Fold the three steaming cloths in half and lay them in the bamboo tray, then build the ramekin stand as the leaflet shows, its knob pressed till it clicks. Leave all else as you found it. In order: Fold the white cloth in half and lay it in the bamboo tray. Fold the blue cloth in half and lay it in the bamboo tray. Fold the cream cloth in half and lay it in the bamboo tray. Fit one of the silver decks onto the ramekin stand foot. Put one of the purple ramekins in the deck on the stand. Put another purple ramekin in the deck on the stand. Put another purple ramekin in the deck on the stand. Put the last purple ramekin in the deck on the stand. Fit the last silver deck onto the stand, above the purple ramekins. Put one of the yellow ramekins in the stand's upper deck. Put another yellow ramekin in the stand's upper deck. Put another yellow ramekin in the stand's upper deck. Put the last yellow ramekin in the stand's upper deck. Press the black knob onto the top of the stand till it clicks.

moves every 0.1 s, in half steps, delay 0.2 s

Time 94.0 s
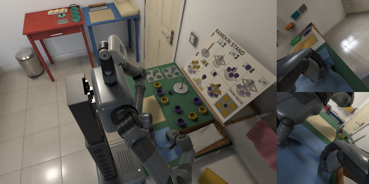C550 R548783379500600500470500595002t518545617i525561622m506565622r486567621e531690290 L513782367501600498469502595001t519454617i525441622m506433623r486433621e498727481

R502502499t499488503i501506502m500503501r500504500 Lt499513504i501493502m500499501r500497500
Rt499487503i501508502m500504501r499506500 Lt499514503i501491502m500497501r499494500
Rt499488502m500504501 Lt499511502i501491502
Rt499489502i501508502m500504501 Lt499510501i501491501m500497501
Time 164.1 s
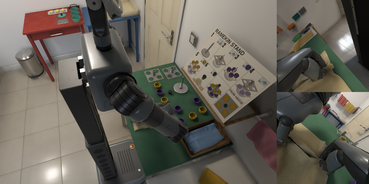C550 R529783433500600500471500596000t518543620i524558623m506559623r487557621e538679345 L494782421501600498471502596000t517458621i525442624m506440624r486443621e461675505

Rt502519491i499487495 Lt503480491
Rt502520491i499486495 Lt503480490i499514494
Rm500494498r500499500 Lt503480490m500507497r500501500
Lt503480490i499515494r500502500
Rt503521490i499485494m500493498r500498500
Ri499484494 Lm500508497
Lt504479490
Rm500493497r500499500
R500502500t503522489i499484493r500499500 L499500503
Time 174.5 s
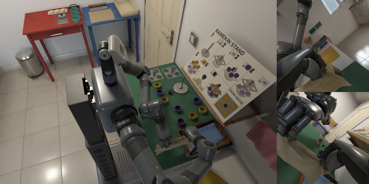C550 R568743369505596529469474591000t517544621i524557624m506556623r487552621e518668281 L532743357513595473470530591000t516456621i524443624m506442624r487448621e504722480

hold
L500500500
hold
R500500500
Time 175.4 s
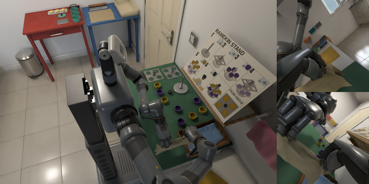C550 R568743368505596529469474592000t517544621i524557624m506556623r487552621e518668281 L533743357513595473470530591000t516456621i524443624m506442624r487448621e497730475

R539502466499500494500 L539504466495496491500
R542504464499500494500 L541504462495496491500
R542504464501500493500 L542502460494496492500
R542502464500500491500 L543502461493496490500
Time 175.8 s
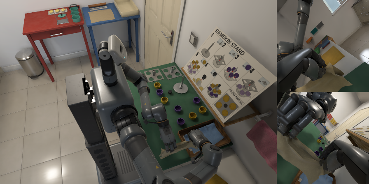C550 R575743362509596528468476592000t517544621i524557624m506556623r487552621e518668281 L540744350518594471469533589000t516456621i524443624m506442624r487448621e499730470

R543502470498500492500 L545504469495496491500
R545504478498500492500 L544504477495496491500
R548504488499500494500 L547504486496496493500
R551504498499500494500 L550504496498496492500
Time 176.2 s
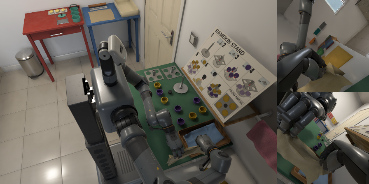C550 R585744355514595528467478592000t517544621i524557624m506556623r487552621e520671281 L550744343525592468469538587000t516456621i524443624m506442624r487448621e501730462

R554504508501502493500 L555504505498496492500
R555504514501502493500 L555506514499496494500
R554504517500502491500 L555506518500498496500
R555504518500502491500 L558504519499498494500
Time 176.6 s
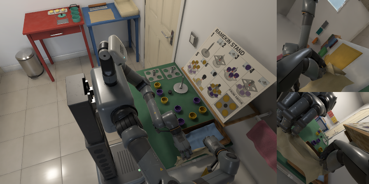C550 R596745355519594528466480592000t517544621i524557624m506556623r487552621e524678284 L561745342530590468468541585000t516456621i524443624m506442624r487448621e503729459

R555504518500502491500 L557504517499498494500
R555504518501502493500 L555506518501498493500
R555504518502502492500 L555506518502496495500
R555506518502502490500 L555504518500496496500
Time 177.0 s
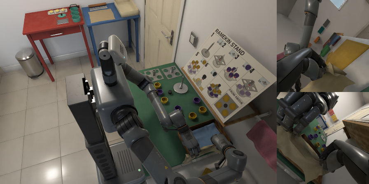C550 R609746358525593528466482592000t517545621i524557624m506556623r487552621e532685289 L573746346534588468469543585000t516456621i524443624m506442624r487448621e507725460

R554506521500500491500 L555506518500498496500
R553506524499500494500 L555508523
R550508526497502495500 L552510525
R545510526496502493500 L547510525501500502500
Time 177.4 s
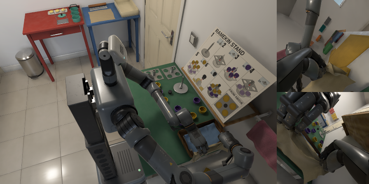C550 R621748362530591529465482592000t517545621i524557624m506556623r487552621e539691296 L586748350538587469469543585000t516456621i524443624m506442624r487448621e511721460

R535508520 L535508520
R523504513498500496500 L524504515
R511502508 L511502508
L504500503
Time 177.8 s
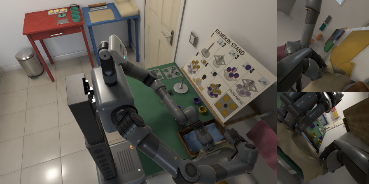C550 R630750367533591527465485593000t517545621i524557624m506556623r487552621e546694305 L595750354537588470469543585000t516456621i524443624m506442624r487448621e515715460

hold
hold
hold
hold
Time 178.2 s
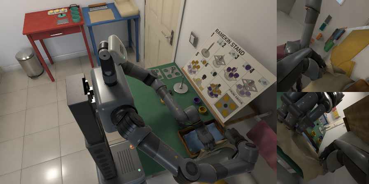C550 R631750368534590526465486593000t517545621i524557624m506556623r487552621e547694307 L596750355537588470469543585000t516456621i524443624m506442624r487448621e516714461

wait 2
R499502503 L497504504503500501500
R498506508498500501500 L496508509504500503500
R493514517 L494512514506500503500
R491518525496500500500 L491516521509500504500
R489520526496500500500 L491520525510500506500
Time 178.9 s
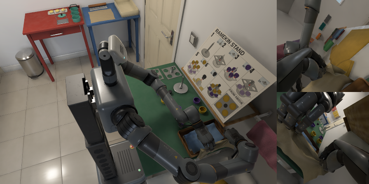C550 R631751368533591526465486593000t517545621i524557624m506556623r487552621e547694307 L595751356537588471468541585000t516456621i524443624m506442624r487448621e516714461

R490520528496500500500 L489522526510502506500
R488524529496500500500 L489522526512502505500
R490522528496500502500 L489522526512500505500
R490522528495500503500 L490522528511500508500
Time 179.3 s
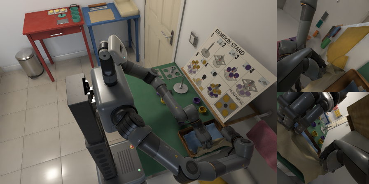C550 R629755374533592523465489593000t517545621i524557624m506556623r487552621e548695308 L593755361533592477467534588000t516456621i524443624m506442624r487448621e516713464

R488522529495500503500 L490522528511500508500
R488522529495500503500 L492522527511502508500
R489522531495500503500 L491522525509502509500
R491522530493500504500 L491520525508500507500
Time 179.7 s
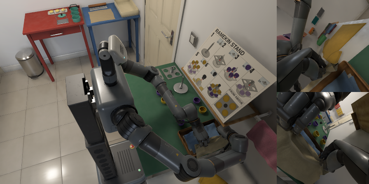C550 R626760380531593520466492593000t517545621i524557624m506556623r487552621e549697311 L591760367529595485466525591000t516456621i524443624m506442624r487448621e517712468

R490522528493500504500 L490522528508500507500
R489520531493498504500 L489522531509500509500
R489520531493498504500 L490520528506502508500
R489520531491500505500 L489520526506502506500
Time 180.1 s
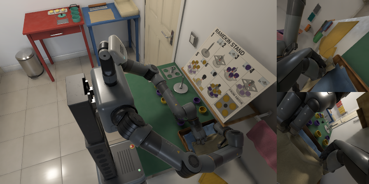C550 R624765386529595515466495594000t517545621i524557624m506556623r487552621e551698315 L589765373524597491465517592000t516456621i524443624m506442624r487448621e517710470

R489520531490500503500 L488520529506500506500
R489518531492500502500 L489520526506500506500
R489516526493500504500 L491518525506500506500e500492513
R492512520495500503500 L492514520
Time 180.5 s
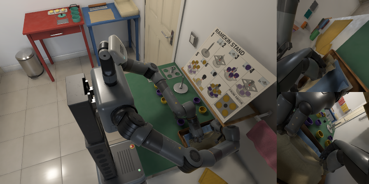C550 R622770392526596510465500594000t517545621i524557624m506556623r487552621e553699321 L587770379518598496465511593000t516456621i524443624m506442624r487448621e516710474

R495508512496500502500 L497508511
L498504505501500502500
R498500501
hold
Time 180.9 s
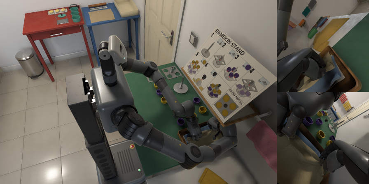C550 R620773397524597506465503594000t517545621i524557624m506556623r487552621e555699325 L585773383516599498465507593000t516456621i524443624m506442624r487448621e516709476

hold
R498500501500502500500 L499498503500502500500
R498500501500504500500 L497498506500504500500
R497500504500508500500 L493500513500506500500
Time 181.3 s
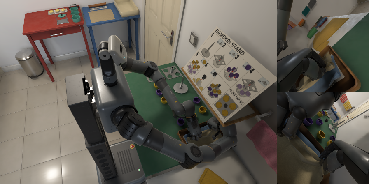C550 R620773397524597505465503594000t517545621i524557624m506556623r487552621e555699325 L585773384515599498465507594000t516456621i524443624m506442624r487448621e516709476

R496500505500510500500 L491500514500508500500
R496500505 L493500513500508500500
R497500504500504500500 L496500509500506500500
L497500504
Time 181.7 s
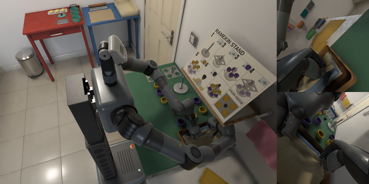C550 R619773397524597504471503595000t517545621i524557624m506556623r487552621e554699323 L584773386515599498470507595000t516456621i524443624m506442624r487448621e516708478

L498500501
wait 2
Rt503519491i499485494m500495498r500501500 L498500501t504480491i499515494
R499500503t501507497i499492497m500499499r500504500 L499500503t503492497i499508497m500504498r500496500
R497500504t500491502i500503500m500506501r499510500 L498500505t502508502i500497500m500497500r499490500
R497500504t500489503m500504502r499507500 Lt501510502m500498500r499493500
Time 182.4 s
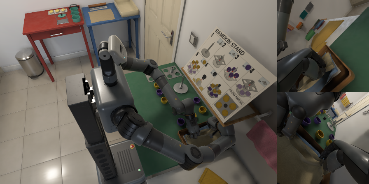C550 R619773398524597504472503596000t517545621i524557624m506556623r487552621e554699323 L583773387515599497472507596000t516456621i524443624m506442624r487448621e515707479

R497498504t500482503i501510501m500510502r499510500 L497500504t501517502i501491500m500493500r499492500
R498498505t500491502i500505501m500503501r500503500 L497500504t500508501i500496500m500498500r500498500
R498500505t500491500i501507500m500506499r499507500 L498500505t500508500i501493500m500494500r499493500
Rt500492500i501507500m500507499r499508500 Lt500508500i501492500m500492500r499491500
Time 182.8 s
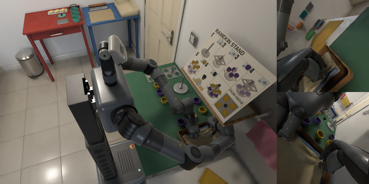C550 R619773399524597504472503596011t517534623i525561624m506562625r486561621e554699323 L583773388515599497472507596010t517466623i525439624m506439624r486439621e515707480

L499500503r499491500
R498498501t500499500i500501500m500501500r500501500 L498498501t500502500i500498500m500498500r500498500
R498494501502500499500t500498500i500502500m500503500r500502500 L497494499499500498500t500503500i500497500m500497500r500497500
R496490500504500500500m500502500 L496490500m500497500
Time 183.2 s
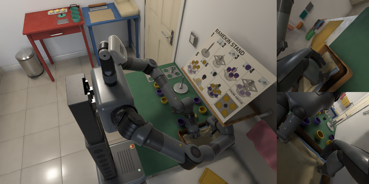C550 R619773399524597504472503596030t517523624i526570625m506570624r485571621e555699324 L583773389515599497472507596030t517476623i526430624m506430624r485430621e515707481

R492480498509500500500t500495500i500505500m500505500r500505500 L491482500496498497500t500505500i500495500m500495500r500495500
R489474497512500501500t500498500i500502500m500502500r500502500 L488474499495498496500t500503500i500497500m500497500r500497500
R487470498514498501500t500495500i500505500m500505500r500505500 L488470499494498494500t500505500i500496500m500496500r500495500
R488470499514498501500t500498500i500502500m500502500r500502500 L488470499494498494500t500503500r500497500
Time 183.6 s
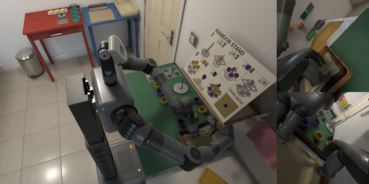C550 R618771399524597507471500596035t517521624i526572625m506573624r485573621e554698321 L582771389517599496471509595036t517479623i526427624m506427624r485427621e514707482

R491478500510498502500t500496500i500504500m500504500r500504500 L491478500t500504500i500497500m500497500r500497500
R496486500507500501500t500497500 L493486499497500499500
R497494499 L498494501497500499500
hold
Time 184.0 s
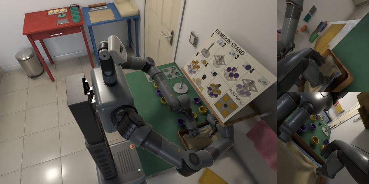C550 R615765400524596516470491595042t517518624i526576625m506577624r485577621e551698316 L580765388520598493470513595044t517483623i526423624m506423625r485423621e511708486

hold
hold
R495500496501500502500t500499500i500501500m500501500r500501500 L494498510501496502500t500501500i500499500m500499500r500499500
R492498489504502503500t500498500i500502500m500502500r500502500 L491496525501492502500t500502500i500497500m500497500r500497500
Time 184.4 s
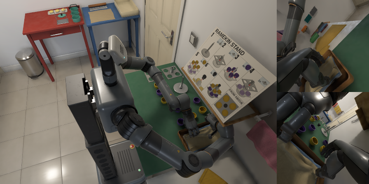C550 R615764399524596518471490595047t517515624i526578625m506578624r485578621e551699315 L579764389521597492470514594047t517485623i526422624m506422625r485422621e511708487

R486494478506504503500t500496500i500504500m500504500r500504500 L484494547502484504500t500504500i500496500m500496500r500496500
R479492468506506503500t500498500i500502500m500502500r500502500 L477492564503476505500t500502500i500498500m500498500r500498500
R467490459505508504500t500496500i500504500m500504500r500504500 L475494572501474506500t500504500i500496500m500497500r500496500
R458492450504508507500 L478494570501474506500m500497500
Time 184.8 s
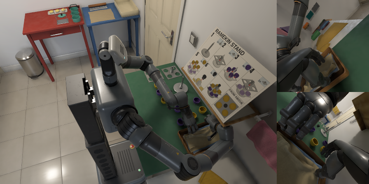C550 R613763396522595520473486595052t517513624i527581625m506581624r484581621e549699312 L577763396519598495462512592052t516487623i527419624m506419625r484419621e507709491

R448492441501510506500 L481498562498476505500
R443494435498512505500 L484500556496478505500m500499500
R440492434498510505500 L485502553496478505500
R438494435497510506500 L485500553496476505500
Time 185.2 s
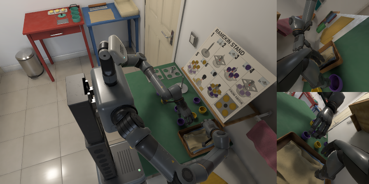C550 R603762385520596520480484597058t517510624i527584625m506584624r484584621e541695300 L572763411516599497445511582058t516490623i527416624m506416624r484416621e497710501

R439494437498512508500 L487500557496476505500
R441492441499512507500 L486502559496476505500
R444494446501510506500 L485502562496474505500
R448494453503510505500 L483500566494472506500e449490527
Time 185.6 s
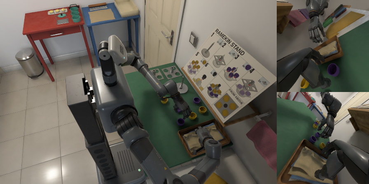C550 R589760371517597517490485598058t517510624i527584625m506584624r484584621e529686287 L570762423513599496431512571058t516490623i527416624m506416624r484416621e487712507

R451492458503510505500 L481500571495470507500
R453492464505510504500 L481500576495468507500
R453492466507512505500 L480502578494468506500
R455492467507512505500 L479502577494468506500
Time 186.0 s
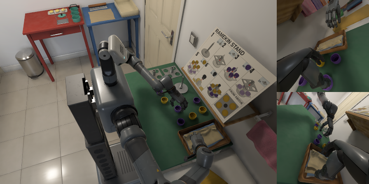C550 R578758361515597517498483598058t517510624i527584625m506584624r484584621e518674280 L566763438510599494416512554058t516490623i527416624m506416624r484416621e475710513

R463494472505510504500 L483502566494474506500
R469496480505506504500 L488500554496478505500
R473498483504506503500 L490500546497480504500
R478500484503506501500 L492502536497484504500
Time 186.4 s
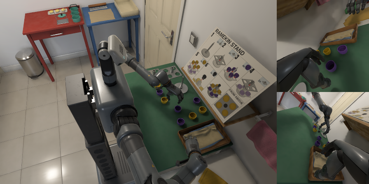C550 R569756356513597521506478597058t517510624i527584625m506584624r484584621e512661280 L562763453508599491406510534058t516490623i527416624m506416624r484416621e463708517

R488498486500506500500 L494502528497490504500
R492500493 L496500514
L498500501500498500500
hold
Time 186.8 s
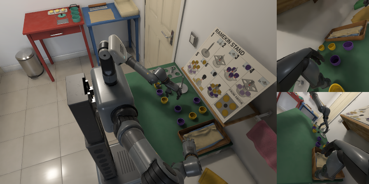C550 R565755353513597523509476597058t517510624i527584625m506584624r484584621e515646286 L560763460506599489403509524058t516490623i527416624m506416624r484416621e458705519

hold
L501500502
R500498500
L497498506
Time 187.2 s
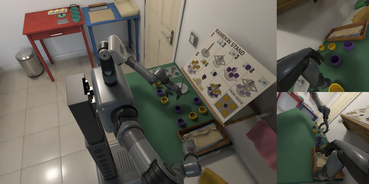C550 R565756353513597523509476597058t517510624i527584625m506584624r484584621e515646286 L560763460506599489403509523058t516490623i527416624m506416624r484416621e457706519

L494498514498496501500
L490496532494492501500i500501500r500501500
L483494554490488503500
L477494571488484504500t500499500m500501500
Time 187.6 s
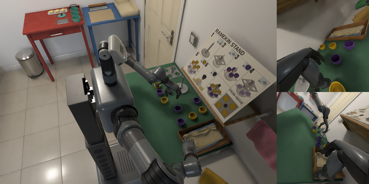C550 R565756353513597523510476597058t517510624i527584625m506584624r484584621e515646286 L560763462506599488403509521058t516490623i527416624m506416624r484416621e456705519

L476494578486482503500
L474494579486482503500i500501500r500501500
L474492579487482505500m500501500
L474492579487482505500t500497500i500502500r500501500
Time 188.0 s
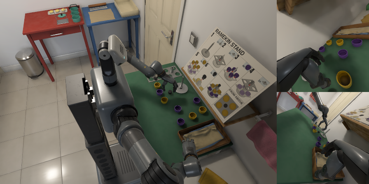C550 R564755353513597523509476597058t517510624i527584625m506584624r484584621e515646286 L555761477506598480401508509057t516490623i527417624m506417625r484416621e448695522

L474494579487482505500t500499500m500501500r500501500
L475494581486482503500t500497500r500501500
L475494581484482504500t500500501m500501500
L471494579487482505500t500499500m500501500r500501500
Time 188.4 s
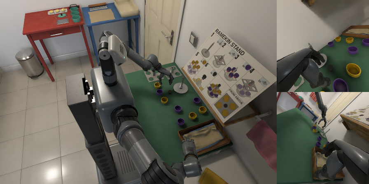C550 R565755353513597523510476597058t517510624i527584625m506584624r484584621e515646286 L549760494506595470400505495054t517488623i527418624m506417625r484417621e441681524

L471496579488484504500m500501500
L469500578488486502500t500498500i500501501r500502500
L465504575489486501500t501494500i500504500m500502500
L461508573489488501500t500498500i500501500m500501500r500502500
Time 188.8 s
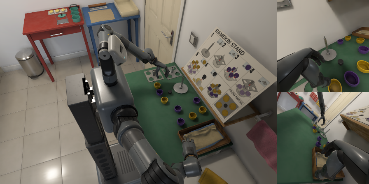C550 R565755353513597523510476597058t517510624i527584625m506584624r484584621e515646286 L543759511508592462402502482052t517487623i527419624m506418625r484418621e440669524

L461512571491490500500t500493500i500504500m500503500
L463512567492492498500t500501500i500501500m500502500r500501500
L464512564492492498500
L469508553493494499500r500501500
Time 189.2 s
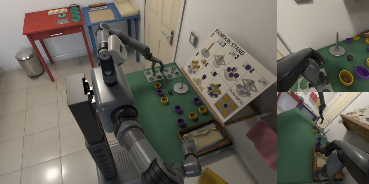C550 R565755353513597523510476597058t517510624i527584625m506584624r484584621e515646286 L536761527512589456404500474045t517482624i526422625m506420625r484420621e438666523

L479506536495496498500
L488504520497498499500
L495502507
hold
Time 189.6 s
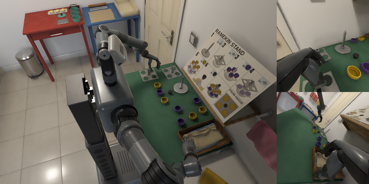C550 R565755353513597523509476597058t517510624i527584625m506584624r484584621e515646286 L530763537516587453405501470047t517485624i526422624m506421625r485421621e435669522

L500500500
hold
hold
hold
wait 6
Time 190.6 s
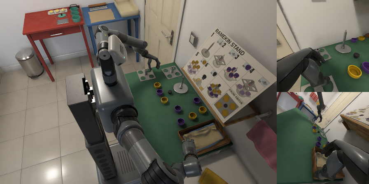C550 R565755353513597523510476597058t517510624i527584625m506584624r484584621e515646286 L530763538515587452405500470047t517485624i526422624m506421625r485421621e435670522

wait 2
L494500501
L486500503
L473500505e486494496
L464502508500502500500e478500493
L457502509e478498493
L455502508500502500500e477494492
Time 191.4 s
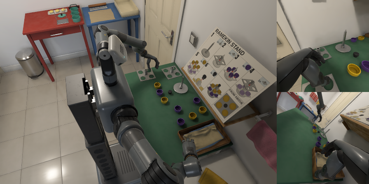C550 R565755353513597523510476597058t517510624i527584625m506584624r484584621e515646286 L527763538515587453405500470047t517485624i526422624m506421625r485421621e434669522

L455504508e476500493
L459506508498502501500t500499500r500501500e473510492
L470516507m500501500e477526494
L480528506500502500500t500498500i500502500m500502500r500502500e479540495
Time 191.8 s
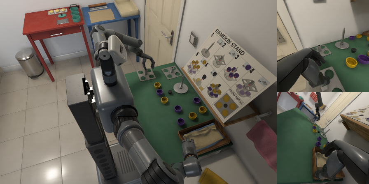C550 R565755353513597523509476597058t517510624i527584625m506584624r484584621e515646286 L517763541515587453404500471047t517485624i526422624m506421625r485421621e428668520

L490536503t500495500e484546495
L496538500t500498500m500502500r500502500e488548495
Re497506495 L500530500t500496500i500502500e493538499
L502520499t500501500i500501500
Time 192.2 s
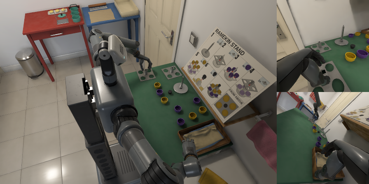C550 R564755353513597523510476597058t517510624i527584625m506584624r484584621e515646286 L512769542514587452404500472043t517483624i526423625m506423625r485423621e424676519

L502508499
hold
hold
L500500500
